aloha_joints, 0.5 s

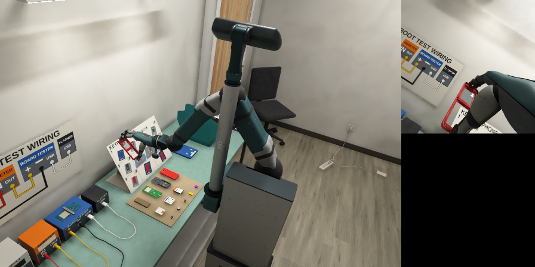R joints -97 29 120 -44 11, -34 626 363, -19 61 -77, 6 79 61, 96, tips 15 -18 121, 21 110 122, 4 111 123. Torso joints 790. Base. Camera -846 -63 1150, 77 32 -55, 44 -89 9
[-1.685, 0.503, 2.090, -0.776, 0.194, 1.00, 0.015, -0.018, 0.121, 0.021, 0.110, 0.122, 0.004, 0.111, 0.123, 0.790, 0.000, 0.000, 0.000]

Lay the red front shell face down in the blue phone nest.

[-1.687, 0.503, 2.090, -0.776, 0.194, 1.00, 0.015, -0.011, 0.123, 0.021, 0.105, 0.124, 0.004, 0.109, 0.123, 0.790, 0.090, -0.003, -0.003]
